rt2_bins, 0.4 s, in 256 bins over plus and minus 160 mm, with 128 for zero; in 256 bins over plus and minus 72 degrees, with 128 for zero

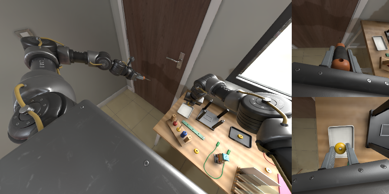R 649 21 111, 25 3 -97, 13 -99 0, 29. L 552 415 250, 70 -25 -67, -34 -94 0, 32. Base. Camera 111 45 730, 50 36 -79, 59 -81 0

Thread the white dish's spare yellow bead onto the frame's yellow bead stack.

0 128 128 155 128 128 128 199 128 127 155 128 128 128 255 128 128 128
